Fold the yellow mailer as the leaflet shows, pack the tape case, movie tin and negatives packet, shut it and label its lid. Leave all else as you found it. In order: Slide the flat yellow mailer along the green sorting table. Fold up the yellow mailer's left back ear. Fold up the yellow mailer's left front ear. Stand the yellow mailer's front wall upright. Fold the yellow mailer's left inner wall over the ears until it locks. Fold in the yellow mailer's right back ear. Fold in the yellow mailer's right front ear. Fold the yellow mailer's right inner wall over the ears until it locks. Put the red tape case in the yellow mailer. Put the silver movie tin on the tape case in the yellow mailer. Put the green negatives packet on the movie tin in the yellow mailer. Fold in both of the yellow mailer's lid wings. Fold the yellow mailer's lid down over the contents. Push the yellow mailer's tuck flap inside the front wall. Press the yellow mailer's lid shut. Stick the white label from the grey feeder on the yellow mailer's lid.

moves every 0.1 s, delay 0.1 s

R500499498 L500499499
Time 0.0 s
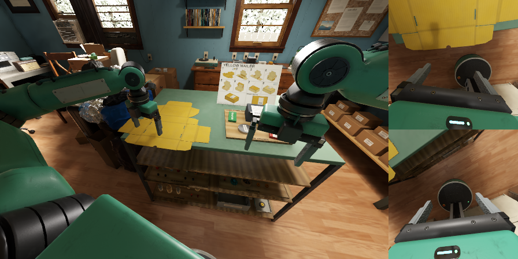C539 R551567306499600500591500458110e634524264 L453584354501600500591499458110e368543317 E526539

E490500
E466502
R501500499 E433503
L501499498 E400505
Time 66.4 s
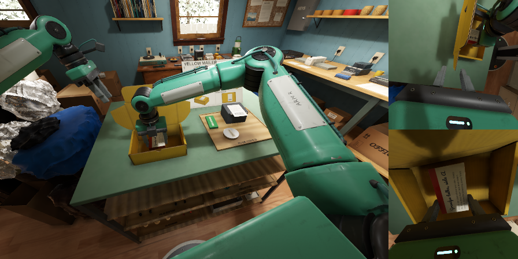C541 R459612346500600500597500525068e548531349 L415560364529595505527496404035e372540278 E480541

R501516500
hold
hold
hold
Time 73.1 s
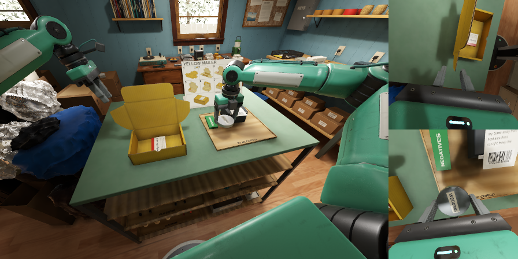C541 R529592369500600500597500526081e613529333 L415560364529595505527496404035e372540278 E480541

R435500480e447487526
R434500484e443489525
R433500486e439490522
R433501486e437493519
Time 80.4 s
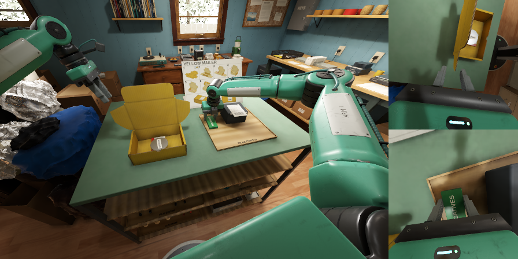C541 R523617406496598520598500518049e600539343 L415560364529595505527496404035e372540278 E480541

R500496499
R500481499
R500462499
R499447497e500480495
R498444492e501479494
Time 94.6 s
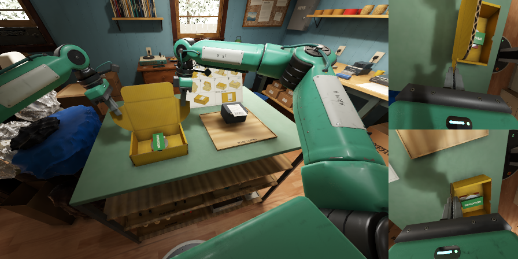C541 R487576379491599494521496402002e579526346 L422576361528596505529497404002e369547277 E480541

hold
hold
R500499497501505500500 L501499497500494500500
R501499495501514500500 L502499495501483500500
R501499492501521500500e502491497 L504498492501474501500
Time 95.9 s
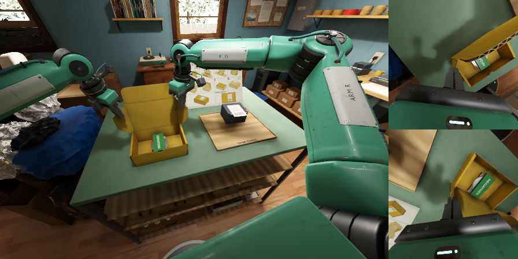C541 R486577373492600504438499421002e580517343 L427576356511596525594498465002e365542271 E480541

R493499491501528501500 L509499496502473501500
R493500490503528501500 L509500495504473501500
R493500489504528502500 L510501494505473501500
R494501487506527504500 L511502493508474501500
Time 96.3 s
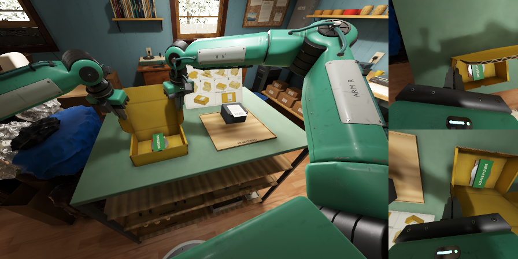C541 R484577369495599512412501453002e578512341 L430576354499595531600500504002e367539272 E480541

R494502486508525505500 L511503491511476501500
R495504485511521506500e497485492 L511505489514480501500
R497506483514516507500e498484490 L510507487517485501500
R499509482517510507500 L508510486520492503500e495502494
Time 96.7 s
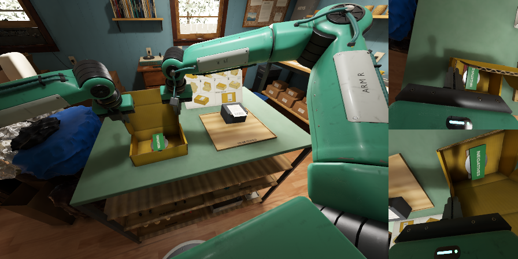C541 R483579364493595531401498483002e577505337 L433578350485587546594498534002e366538271 E480541

R501511481520504506500 L506512485521497504500
R502513481521500505500 L506514484522500505500
R502515483521499505500 L505516484523501505500
R502517485521499504500 L505517485523502506500
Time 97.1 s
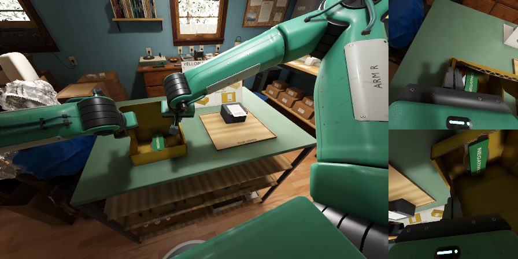C541 R484584358486579559401493486002e576501335 L435583345477567571593494536002e363542269 E480541

R501518486521499504500 L505518487522502505500
R501519487521499504500e466509510 L505519489522501505500e501525505
R501521489521500504500e460517515 L505520490522501505500e503527507
R500516492516500503500e468522516 L505516492517502504500e503523506
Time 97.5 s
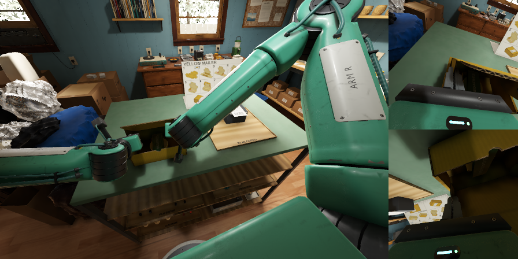C541 R485592354480555581402490483002e563504339 L436591340472538588594491534002e363552271 E480541

R499509496508500501500 L504508495508502502500
hold
R499500499
hold
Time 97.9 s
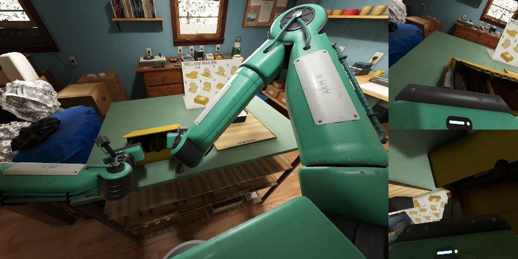C541 R485594352479548585402489482002e559508341 L436593339471530591594490533002e364555272 E480541

R498500499500500499540 L503500498499502500540
R498500499500500499540 L503500498499502500540
R499500500500500499540 L502500499500502500540
R501499500500500499536 L501499500500501500540
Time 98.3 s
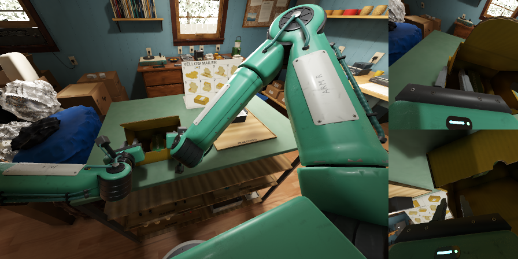C541 R485594352479548585402489482050e559508341 L437593339472531591594490532048e364555271 E480541

R501499499
hold
R503492492497499499500 L502494493497500499500
R508478480493498496500 L506484481493500498500
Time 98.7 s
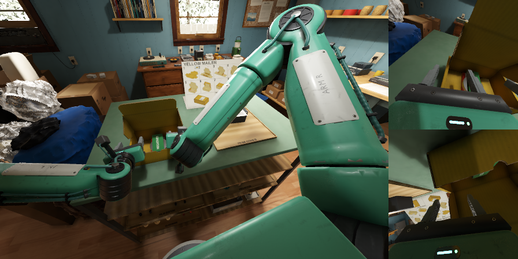C541 R485593351479550584402490481070e560507340 L437593338473533591594490532070e364555271 E480541

R516470478490497496500 L510474473488504504500
R524473488488497498500e558483480 L513469472484511514500e501458495
R530480502486498501500e572495480 L514469477482516521500e503448492
R532483509485498502500e576505479 L514470480481518524500e505448490
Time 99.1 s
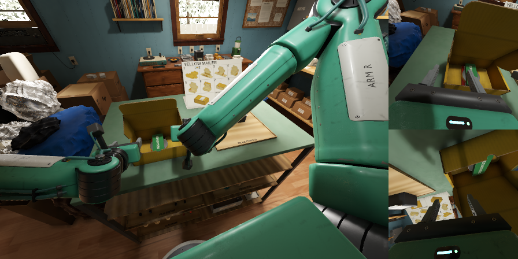C541 R494583347478564574403490479070e582500333 L442581328478547585598511519070e364539269 E480541

R530485513485497502500e572513479 L513471483480519524500e507451490
R525486517485497502500e560517481 L513473486480518524500
R518488522483497500500e542515486 L513473492483521522500
R510492526480496497500e520510494 L515474499487525519500
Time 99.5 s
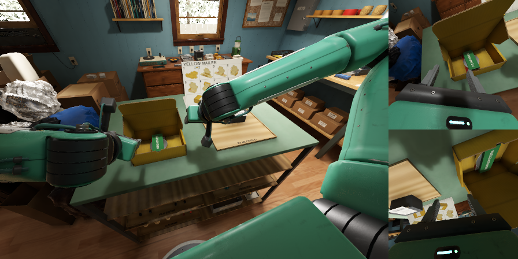C541 R504578354474579556404484479070e607506326 L447569323482563576589544485070e367521265 E480541

R501493531478495495500e501507504 L516474506490529517500
R494494535477495494500 L517475511492531516500
R492495538477495493500 L518476515493532516500
R492495540476494493500 L518478515493532516500
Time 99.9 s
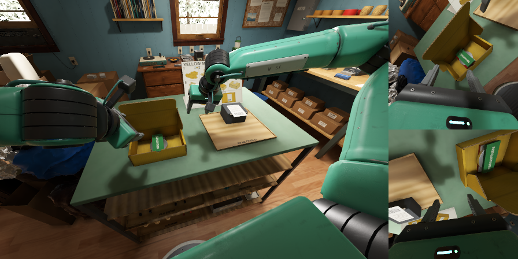C541 R503575369479594525404485477070e604509330 L455559327498570571561557445070e368515261 E480541

R489497537477494493500 L517480514493531515500
R483500531478495493500 L513483512493529514500
R473506521483497493500 L508488512493521510500
R462513511489498493500 L505491512494511504500
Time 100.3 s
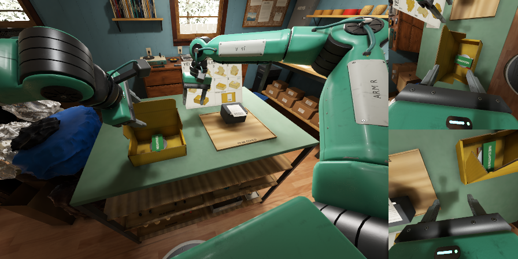C541 R495576382488599493404487475070e584513340 L460552333510579561523558422070e370514263 E480541

R454520503493499492500 L502494513495503500500
R449524499495500492500e430512514 L499497513496500499500
R448525497495500492500e430515509 L497500513496500499500
R451525495495499493500 L496503512495500499500
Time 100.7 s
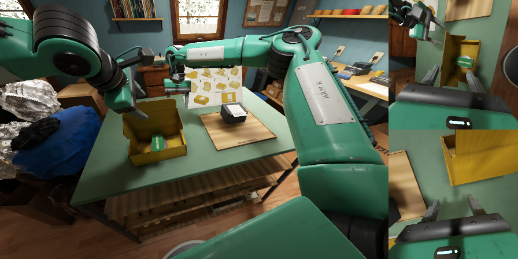C541 R475585382500599483403496475070e557518346 L461551339512583555521552417070e372514266 E480541

R457528492496499494500 L497507512496500499500
R462531488 L498511511
R467533484 L499515510e500507505
R472534482 L499518509
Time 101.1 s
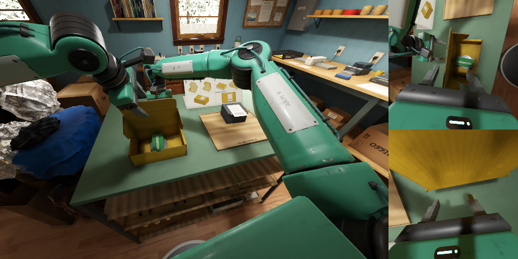C541 R459598377506598480403500474070e538526346 L459556344513585552522548415070e373517269 E480541

R480527485 L499515507
R491513492
R499502497
hold
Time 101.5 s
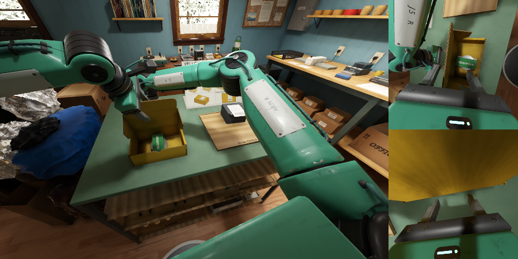C541 R453606373506598480403500474070e534530346 L459560346513584552522549415070e373519270 E480541

R501498499
hold
L500500500500500500460
R501499497 L501500499500500500460
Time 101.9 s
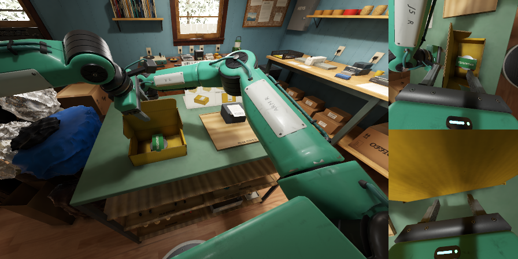C541 R453605374505598480403500474070e534530346 L459560346513584552522549415070e373519270 E480541

R501499495500499500500 L501499499500500500460
R501499494 L501499499500500500460
R501499494500499500500 L501499499500500500470
R501499496
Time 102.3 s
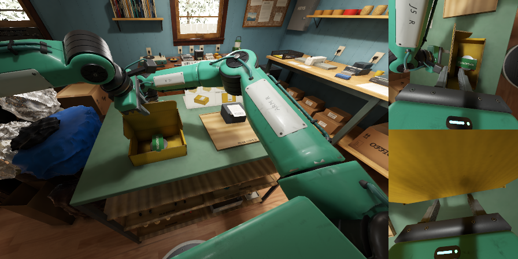C541 R453605372506598480404500473070e534529346 L459559347513584552522549416005e373519270 E480541

L501502497502500501500
L501506493512499504500
L502510489524498507500
L503513487530498509500
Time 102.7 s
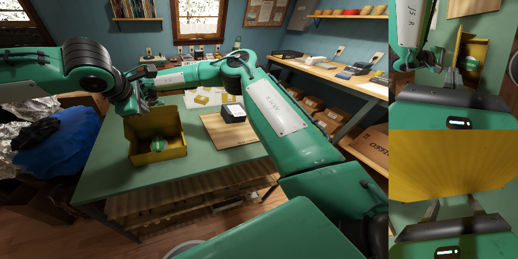C541 R453605371506598480404500473070e534529347 L459561344509574566521564426002e371519268 E480541

L503512487531499509500
L503512489531500509500
L503512491532500509500
L503512493532500509500e510525524
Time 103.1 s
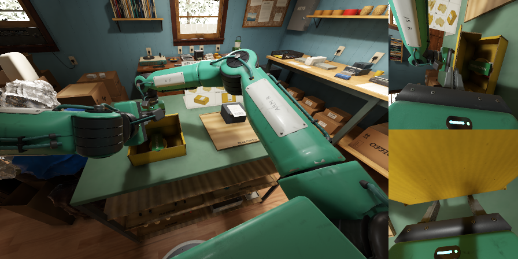C541 R453605372506598480404500473070e534529347 L460566340501539592511591461002e371524272 E480541

L503512495532500509500e514528527
L503512497532500509500e516532528
L503512498532500509500e517533527
L501511499532500509500e514541522
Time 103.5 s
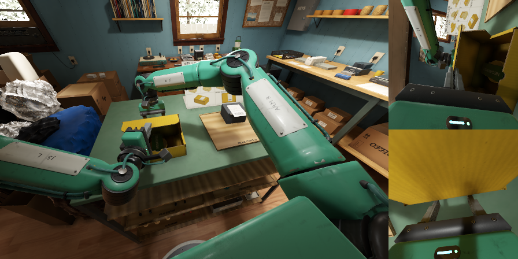C541 R453605372506598480404500472070e534529346 L461572338499495600499600505002e378536283 E480541

L501509500530500508500e506550514
L500506500520500505500e498538505
hold
hold
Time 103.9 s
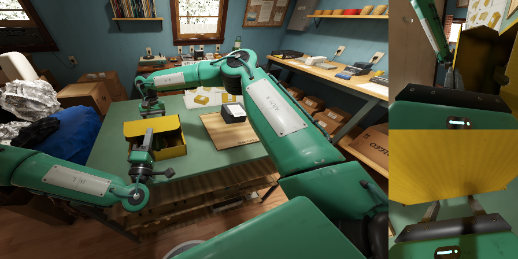C541 R453606371506598480404500473070e534529346 L461576338500467595491594532002e379551286 E480541

hold
hold
hold
L501503499499499500528e498509499
L502508499498498499500e498517500
